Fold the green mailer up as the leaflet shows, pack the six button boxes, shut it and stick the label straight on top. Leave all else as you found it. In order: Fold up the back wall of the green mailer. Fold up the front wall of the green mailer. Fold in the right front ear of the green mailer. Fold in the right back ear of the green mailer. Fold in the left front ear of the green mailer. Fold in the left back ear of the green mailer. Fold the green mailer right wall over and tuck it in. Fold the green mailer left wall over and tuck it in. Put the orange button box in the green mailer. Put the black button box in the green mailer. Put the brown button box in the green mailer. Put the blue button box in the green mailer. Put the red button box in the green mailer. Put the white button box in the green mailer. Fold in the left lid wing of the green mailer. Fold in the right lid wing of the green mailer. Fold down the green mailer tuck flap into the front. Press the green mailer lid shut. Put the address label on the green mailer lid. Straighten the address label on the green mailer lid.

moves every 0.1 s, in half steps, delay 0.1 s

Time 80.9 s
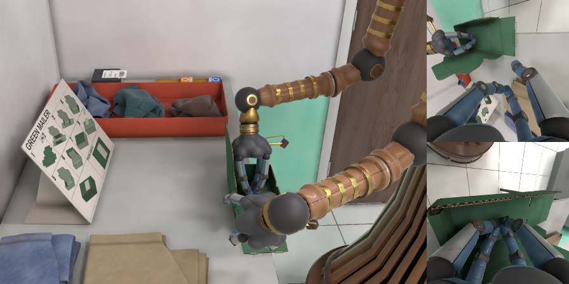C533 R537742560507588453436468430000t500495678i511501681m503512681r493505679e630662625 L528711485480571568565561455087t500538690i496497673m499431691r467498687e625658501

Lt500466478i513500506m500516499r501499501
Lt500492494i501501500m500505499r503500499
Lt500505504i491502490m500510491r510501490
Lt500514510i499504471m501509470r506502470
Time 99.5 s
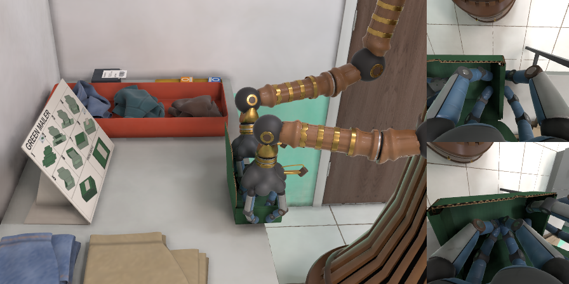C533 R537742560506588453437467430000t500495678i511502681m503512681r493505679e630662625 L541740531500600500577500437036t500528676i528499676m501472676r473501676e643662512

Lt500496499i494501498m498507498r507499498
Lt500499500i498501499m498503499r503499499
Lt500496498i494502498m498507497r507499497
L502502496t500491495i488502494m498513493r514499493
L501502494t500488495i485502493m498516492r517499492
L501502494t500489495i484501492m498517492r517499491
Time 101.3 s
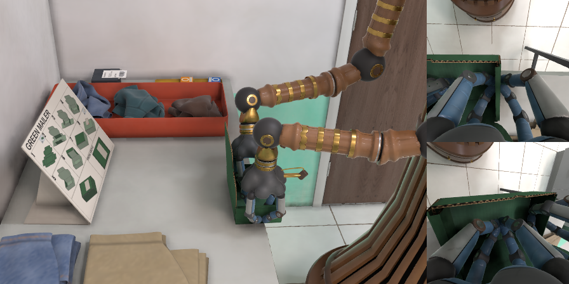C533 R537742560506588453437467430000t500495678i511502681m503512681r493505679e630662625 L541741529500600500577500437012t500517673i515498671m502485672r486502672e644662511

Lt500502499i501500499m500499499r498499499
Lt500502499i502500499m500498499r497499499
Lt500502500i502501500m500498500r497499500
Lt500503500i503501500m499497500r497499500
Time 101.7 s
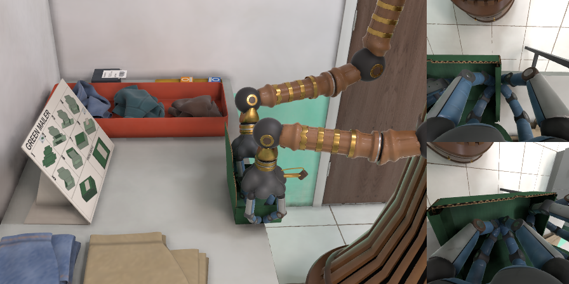C533 R537742560507588453437467430000t500495678i511502681m503512681r493505679e630662625 L541741529500600500577500437016t500519672i517497671m503483671r483503671e644662511

Lt500503500i503501500m499497500r497499500
Lt500503500r498499500
Lt500501500i501500500m500499500
hold
Lt500499500
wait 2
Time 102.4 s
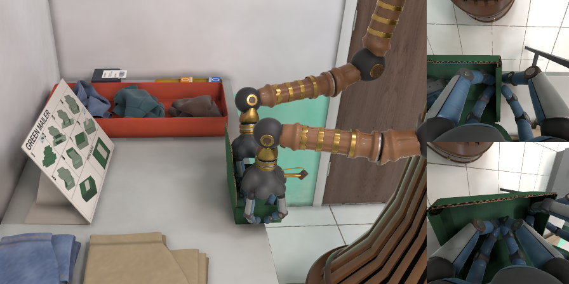C533 R537742560506588453437467430000t500495678i511502681m503512681r493505679e630662625 L541741529500600500577500437023t500522672i520498671m502480671r480501671e644662511

Lt500501501i501500501m500499501r499500501
L499474503t500506503i507501504m499493504r493499504
L497438507503500501500t500509505i510501506m499490506r490499506
L497424509513500501500t500509505i511502506m498489506r489499506
L496432512523500502500t500506503i508501504m499492504r492499504
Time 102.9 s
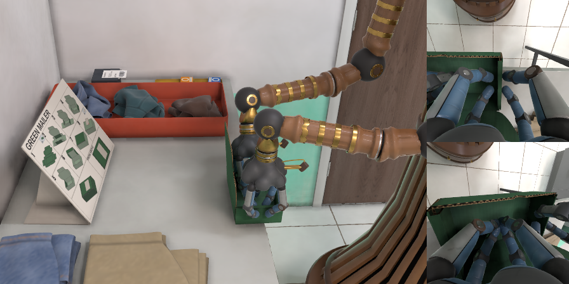C533 R537742560507588453437467430000t500495678i511502681m503512681r493505679e630662625 L541733531499600502577502437036t500529676i527499675m501473676r473501676e644663511

L496450512527500502500t500504502i505501502
L498470511529500501500m500497501r497500501
L500486507522500500500i502500501
hold
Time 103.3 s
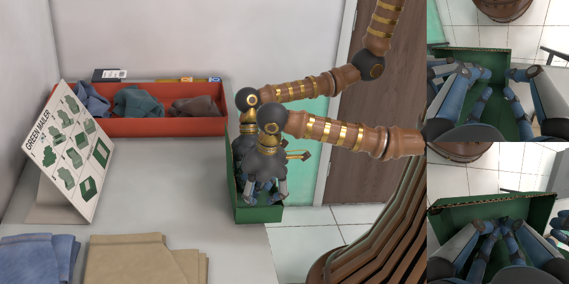C533 R537742560506588453437467430000t500495678i511502681m503512681r493505679e630662625 L540723534498598522577515438047t500534679i533500678m500467678r467500678e645663510

hold
hold
hold
L499502510513500501500t500496500i496500500m500503500r503500500
L500504519528500503500t500495500i495500500m500504500r504500500
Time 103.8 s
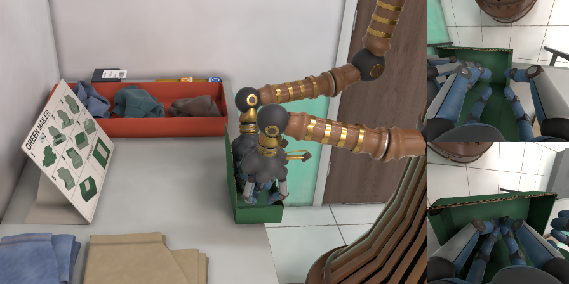C533 R537742560506588453437467430000t500495678i511502681m503512681r493505679e630662625 L540723534498597524577517439048t500534679i534500679m500466679r466500679e645663510

L500512522531502504500t500495500m500505500r505500500
L499518520530500502500t500495500i495500500m500505500r505500500
L500526514523500502500t500495500i495500500m500505500r505500500
L501532509514500503500t500495500i495500500m500505500r505500500
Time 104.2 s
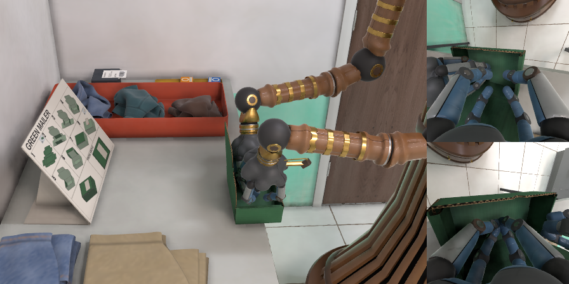C533 R537742560506588453437467430000t500495678i511502681m503512681r493505679e630662625 L540725538496591541576529442039t500529679i529500679m500470679r470500679e646663509

L500528504t500495500i495500500m500505500r505500500
L500522500503500501500t500495500i495500500m500505500r504500500
L502522499t500495500i495500500m500505500r503502501
L503524498t500495500i494500500m500505500r501503502
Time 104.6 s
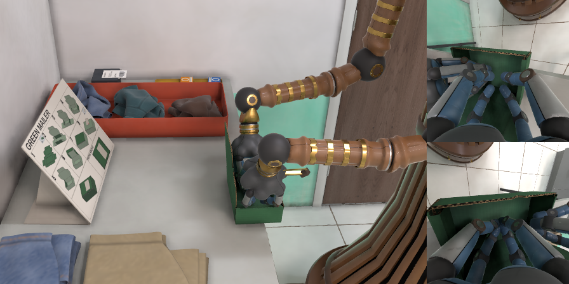C533 R537742560506588453437467430000t500495678i511502681m503512681r493506679e630662625 L539731541495587549576535445026t500522679i523500679m500476679r480497677e646663509

L505528497t500495500i494500500m500505500r500504502
L505530497t500497501i494500500m500506500r501505502
L505530497t500498501i494500499m500506499r501506502
L505530497t500498502i494500500m499506500r500506503
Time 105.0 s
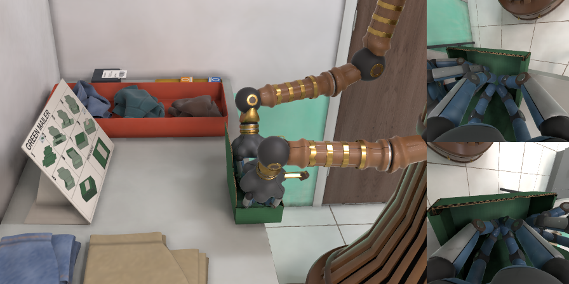C533 R537742560506588453437467430000t500495677i511502681m503512681r493506679e629662625 L539733541495587548576535445012t500513677i518500679m500481679r487494676e646663509

Lt500499502i494500500m499507499r501506502
Lt500499502i494501500m498507499r502506502
L507522496t500497501i492501499m498509498r504506501
Lm498510497
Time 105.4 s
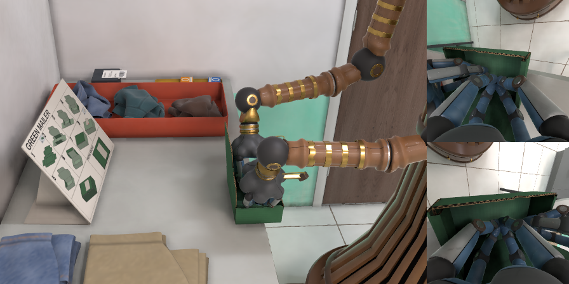C533 R537742560506588453437467430000t500496677i511502681m503512681r493506679e629662625 L539735541495588547576534444004t500508679i513499681m502484681r490494679e646663509

L507516496t500490494i479501488m498522488r516506490
L506502494t500486491i474501484m498527484r521506486
R499514503 L501492497t500482488i469502479m498532479r527505482
R481514512 L481490507t500472479i455502464m497546464r540505467
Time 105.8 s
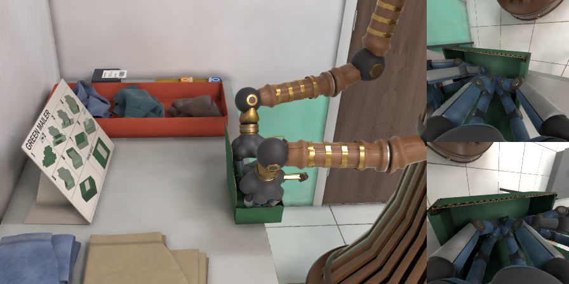C533 R537742560507588453437467430000t500496677i511502681m503512681r493506679e629662625 L539735541495588548576534444001t500507679i511498681m503486682r492495679e645663509

R459514521 L460494519t500471479
R446514527 L448498526m497544465r539504468
R444514531 L446498527r539504468
R447514532 L448498526t500472480i457501465m497543466
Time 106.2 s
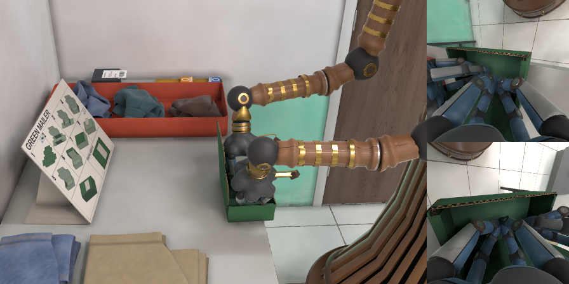C533 R530742562507588453437467430000t500496677i511502681m503512681r493506679e623661624 L531734544495587550576535446000t500506679i510499681m503488681r493496679e638662510

R448514531 L450498525
R448514531503502501500 L450498525r539504469
R447514529 L448498526
R447514529 L448498526498502501500
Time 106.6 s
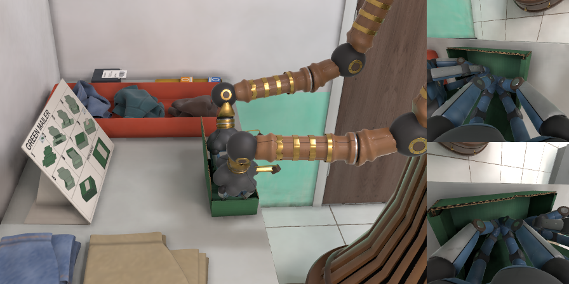C533 R517742568507588453436467430000t500496677i511502681m504513681r493506679e612658624 L519734550496587550576535445000t500506679i511499681m503488681r493496679e626659512

R447514529 L448500526t500473480i457501466m497542467r538504469
R447514529 L450500525t500473481i458501467r537504470
R448514531503502501500 L450498525i457501466r538504469
R448514531 L448498526t500473480m497543467
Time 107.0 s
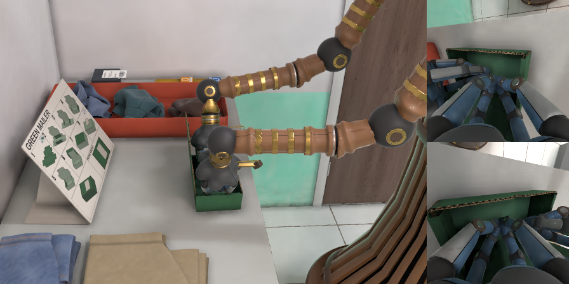C533 R507742573507588453436468430000t500496677i511502681m504513681r493506679e600653624 L509734555496587549575535444000t500506679i511499681m503488681r493496679e613654515

R449514528501502502500 L447498525t500473481i458501467m497542468r538504470
R449514528 L449498523501500502500i458501466m497542467
R448514531503502501500 L450498525i458501467m497542468r537504470
R450514530 L450498525t500474482i459501468m497541469r537504471
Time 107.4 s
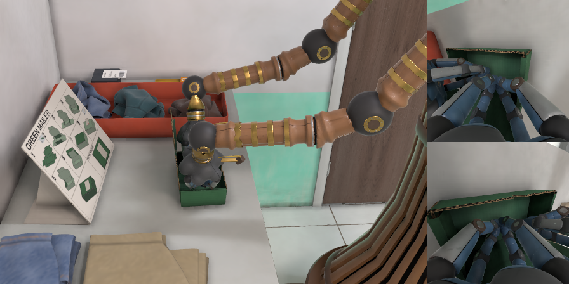C533 R494742580507587452436467431000t500496677i511502681m504513681r493506679e587646625 L495734561496587550575535444000t500506679i511499681m503488681r493496679e599647518

R453512527 L450498522498500501500
R473512517 L471498514
R493512507 Lr536504472
hold
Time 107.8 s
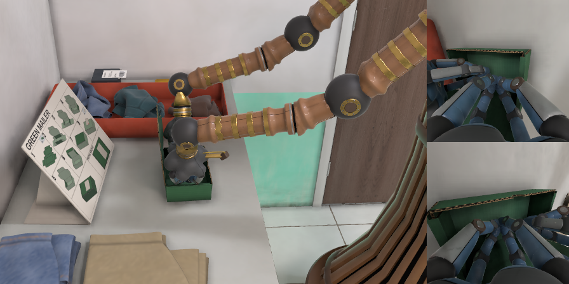C533 R484742584507587452435467431000t500496677i511502681m504513681r493506679e574637626 L485734566496587550575535444000t500507679i511499681m503488681r493496679e586638520

L503496498
Lr536504471
hold
hold
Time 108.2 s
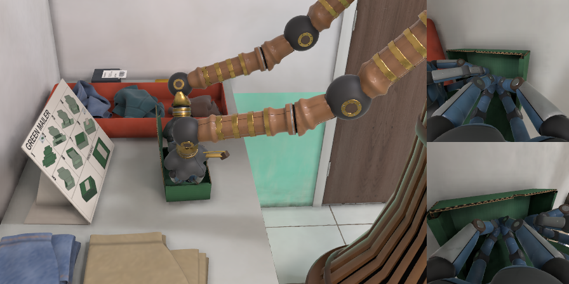C533 R483742585506588453435467431000t500496677i511502681m504513681r493506679e574637626 L486734566496587549575535444000t500507679i511499681m503488681r493496679e587639520

hold
hold
R511496502 L506482501
R514476503502502499500 L511464498
R516444506503508498500 L520448483
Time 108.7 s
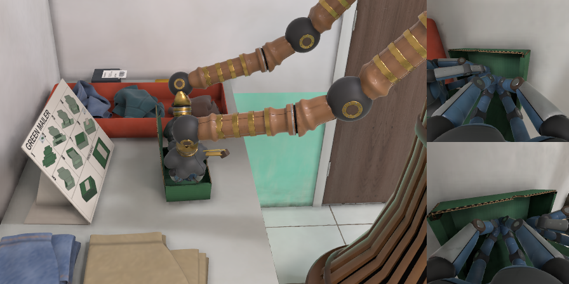C533 R484741585506588453435468431000t500495678i511501681m503512681r493505679e576639626 L486731566496587549575535444000t500507679i511499681m503488681r493496679e588640520

R516420511506512498500 L527436468500502504500
R521416518505518497500 L535436454499502506500
R526422529507530493500 L543448437500502507500
R530432540512542490500 L546458423498502508500
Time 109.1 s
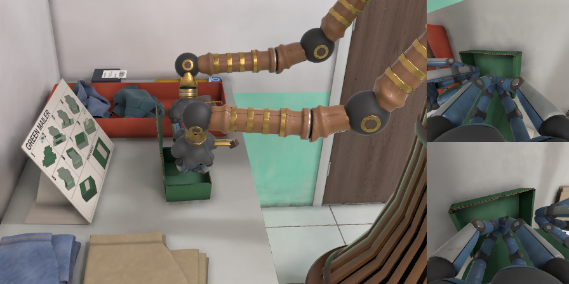C533 R487727588503590456428471437000t500495678i511501681m503512681r493505679e588647627 L491719559493587549574537443000t500507679i511499681m503488681r493496679e600648517

R534442545513548491500 L552466414498502508500
R536452546512550492500 L556468409498502508500
R539462546512550492500 L558474406498502511500
R539468549510552494500 L560476405498502511500
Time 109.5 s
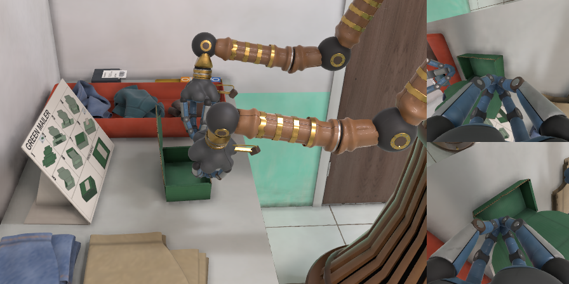C533 R495713599492594466407481468000t500495678i511501681m503512681r493505679e603655628 L503710539486587547570542442000t500507679i511499681m503488681r493496679e615656511

R539472549508552495500 L561480406497502509500
R537476547508552497500 L560482405497502509500
R536480548507552500500 L560484405497502509500
R536482548506552501500 L560484405498502511500
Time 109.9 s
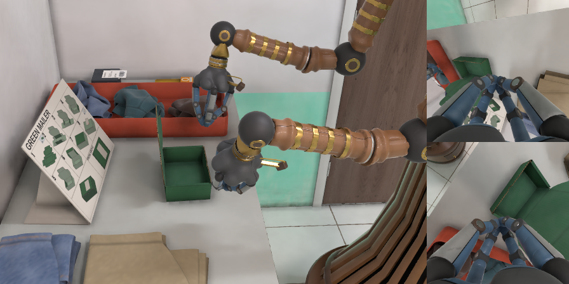C533 R502707610483596477401484506000t500495678i511501681m503512681r493505679e615659628 L516705517479587545565547440000t500507679i511499681m503488681r493496679e631660507

R537484547504552502500 L560486405498502511500
R539486549502552503500 L560488405497502509500
R539488549502552506500 L560488405497502509500
R536490548500552507500 L560488405495502510500
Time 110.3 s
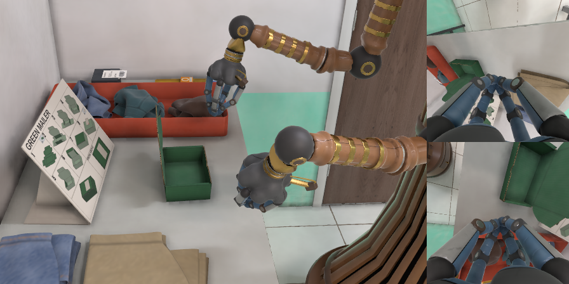C533 R509704620475596486410482540000t500495678i511501681m503512681r493505679e628662629 L527702499473586543561550438000t500507679i511499681m503488681r493496679e643662505

R537490547500552507500 L560488405495502510500
R536490546499550510500 L560490405497502509500
R528494537498540508500 L558490406498502511500
R519498526499526506500 L557492411497500509500
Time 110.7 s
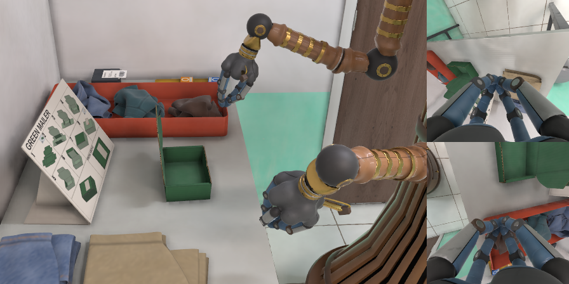C533 R517701632465594499437477574000t500495678i511501681m503512681r493505679e641663629 L542699475465584541554554436000t500507679i511499681m503488681r493496679e650663504

R509498513500512504500 L545494429495500508500
R503498505 L531496452496500505500
R503500501500500500500 L516496478
L506498494500500500500
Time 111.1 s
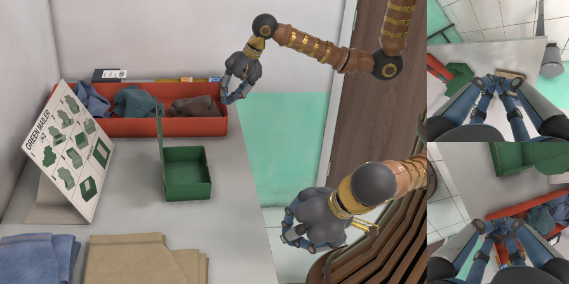C533 R519701635462593502444476579000t500495678i511501681m503512681r493505679e646663629 L551698461460583539551555435000t500507679i511499681m503488681r493496679e652663503

hold
hold
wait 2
R501500502 L502498503
hold
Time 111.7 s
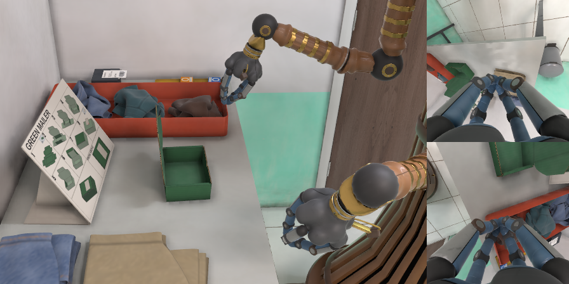C533 R519701635463593502444476579000t500495678i511501681m503512681r493505679e646663629 L551698460460583539551556434000t500507679i511499681m503488681r493496679e652663503

hold
L503498501
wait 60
B502498500
B507491500
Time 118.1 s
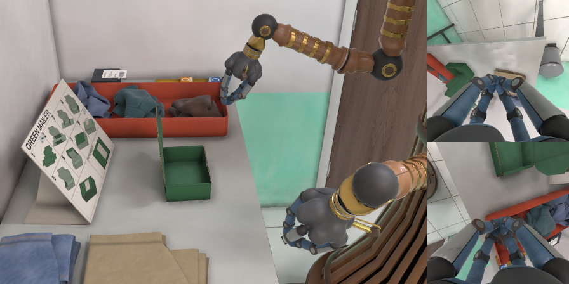C533 R519701635463593502444476579000t500495678i511501681m503512681r493505679e646663629 L551698461460583539551556434000t500507679i511499681m503488681r493496679e652663503

B514480500
B521470500
B526462500
B531456499
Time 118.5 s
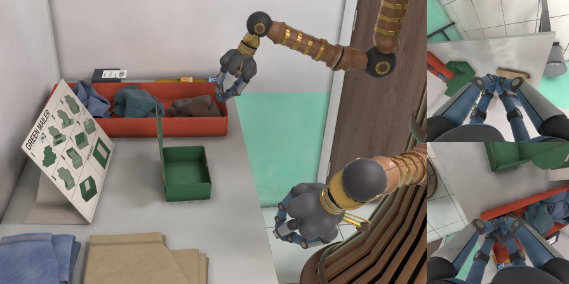C533 R513701641462593502444475579000t500495678i511501681m503512681r493505679e639663637 L545698467460583540551556435000t500507679i511499681m503488681r493496679e646663510

B534451499
B535450500
B535451500
B533453499
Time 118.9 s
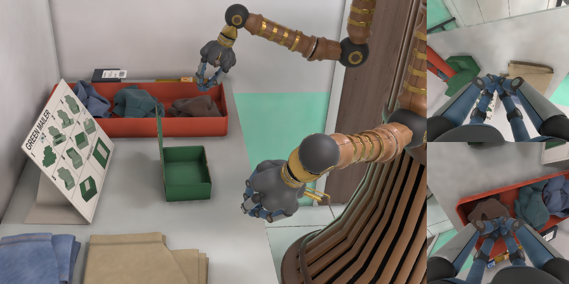C533 R496701662463593502444476579000t500495678i511501681m503512681r493505679e623663657 L528698488461583539551555434000t500507679i511499681m503488681r493496679e629663530

B529458499
B525465500
B519473500
B512482500
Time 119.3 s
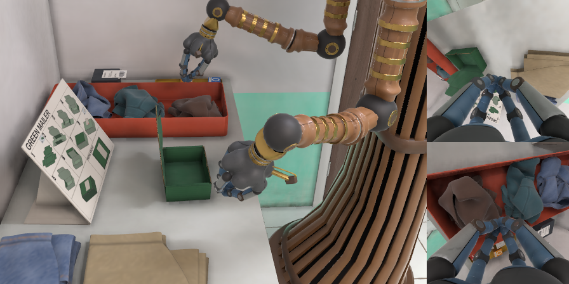C533 R481701681463593501444476579000t500495678i511501681m503512681r493505679e608663674 L512698507461583539551555434000t500507679i511499681m503488681r493496679e614663548

B505492500
hold
hold
hold
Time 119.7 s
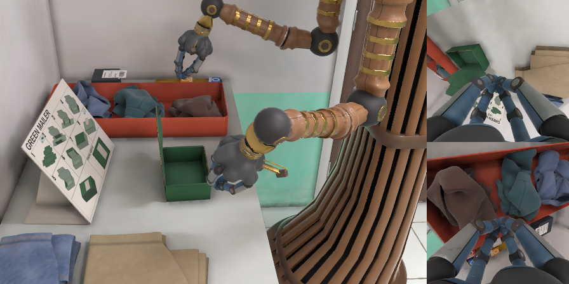C533 R477701685463593501444476580000t500495678i511501681m503512681r493505679e605663679 L509698511461583539551555434000t500507679i511499681m503488681r493496679e611663553

hold
hold
hold
hold
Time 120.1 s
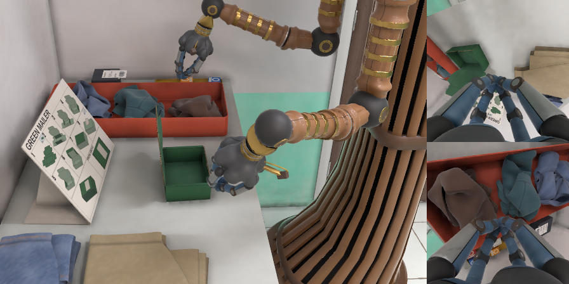C533 R478701684463593502444476579000t500495678i511501681m503512681r493505679e604663679 L509698510461583540551556434000t500507679i511499681m503488681r493496679e611663552

hold
hold
hold
hold
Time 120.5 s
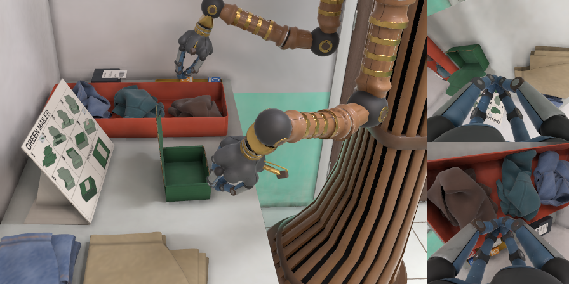C533 R478701684463593502444476579000t500495678i511501681m503512681r493505679e605663679 L509698510460583539551556434000t500507679i511499681m503488681r493496679e611663552

hold
hold
hold
R508500512496526500500t500521484i461499469m497460468r535496471
R513502525494552502500t500490500i494499491m497495492r502496493
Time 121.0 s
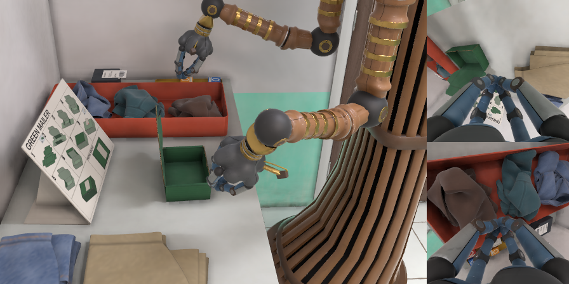C533 R478701685463593502447476581000t500495678i511501681m503512681r493505679e605663679 L509698510461583539551556434000t500507679i511499681m503488681r493496679e611663552

R514502529495560503500t500456504i539499501m497539501r457496503
R512502533493560504500t500435502i562500499m497563499r433496501
R509502544493558504500t500443501i558501502m498559501r439498502
R506502558492558503500t500469497i538500498m499537497r462499497
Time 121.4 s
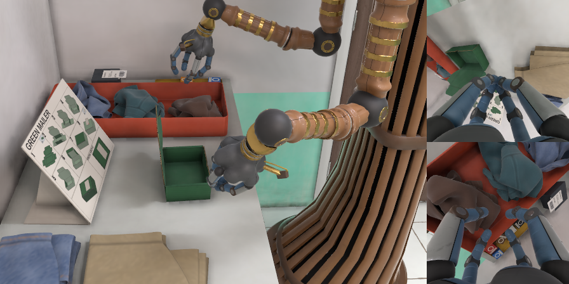C533 R480702692464592514489481598087t500445682i550500682m501551682r449501682e606663679 L509698510461583539551556434000t500507679i511499681m503488681r493496679e611663552

R499502579491558501500t500489498
R493502600490556499500m500505499
R487500613491550497500r498500500
R486500618492544495500
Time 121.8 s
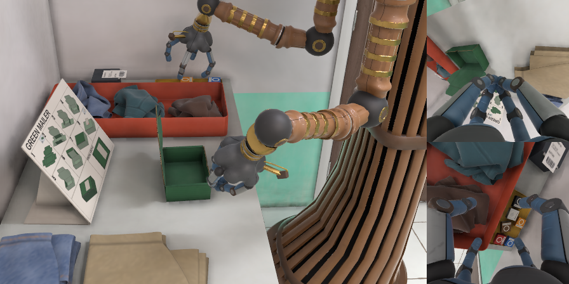C533 R479703712472594521532488594130t500425679i575500679m500575679r425500678e600663680 L509698510461583539551556434000t500507679i511499681m503488681r493496679e611663552

R484500620494542494500
R485500614494540494500
R489498590495532496500
R494498561499522498500
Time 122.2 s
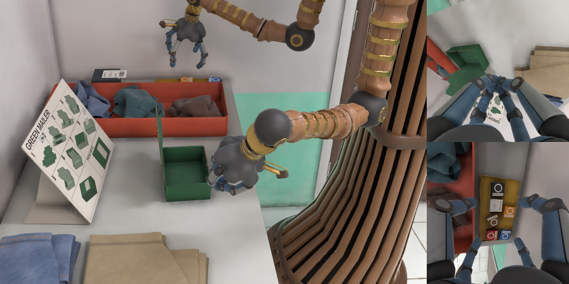C533 R476703737484596523560491580130t500425679i575500679m500575679r425500679e583661684 L509698510461583539551555434000t500507679i511499681m503488681r493496679e611663552

R498498530502510499500
hold
hold
hold
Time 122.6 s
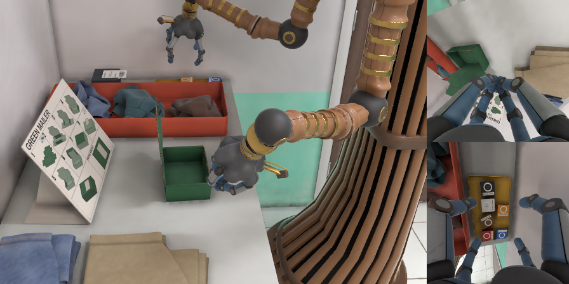C533 R475703743486596523565491575130t500425679i575500679m500575679r425500679e578660686 L509698510461583539551555434000t500507679i511499681m503488681r493496679e611663552

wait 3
R501498502
hold
R502498499500502500500
R502500499
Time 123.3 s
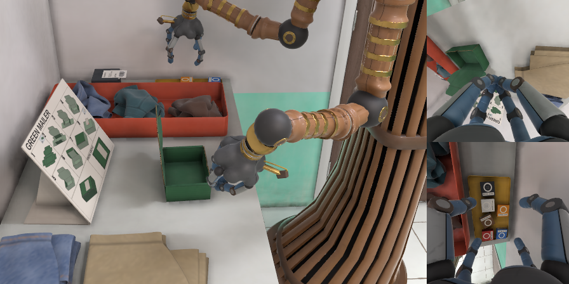C533 R475703743486596524565491576130t500425679i575500679m500575679r425500679e578660686 L509698510461583539551555434000t500507679i511499681m503488681r493496679e611663552

hold
hold
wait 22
Rt500515500i485500500m500486500r514500500
Ri493500503m500493503
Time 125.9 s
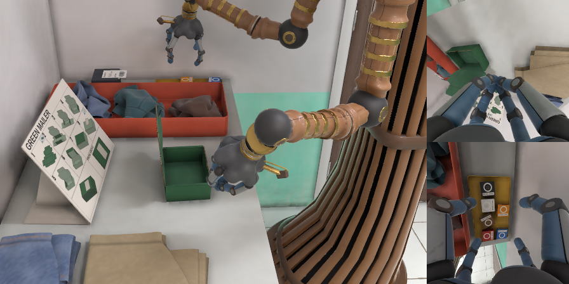C533 R475703743486596524566491575130t500425679i575500679m500575679r425500679e578660686 L509698510461583539551555434000t500507679i511499681m503488681r493496679e611663552

Ri493500503m500493503r514500500
Ri491500502m500492502
Ri488500500m500488501r503500500
Ri487500500m500487500
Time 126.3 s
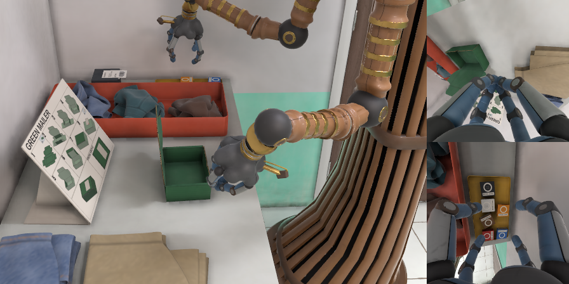C533 R475703743486596524566491575107t500440679i565500682m500566682r439500679e578660686 L509698510461583539551555434000t500507679i511499681m503488681r493496679e611663552

Ri487500500m500488500
Ri488500499m500488499
Ri488500499m500488499
Ri487500498m500488498
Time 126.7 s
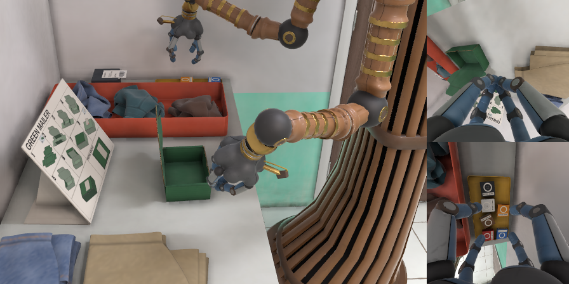C533 R475703743486596524566491575090t500440679i548500681m500549681r440500679e578660686 L509698510461583539551555434000t500507679i511499681m503488681r493496679e611663552

Ri488500498m500488498
Ri488500498m500488498
Ri488500498m500489498
R505506518509502499500i488500497m500489498
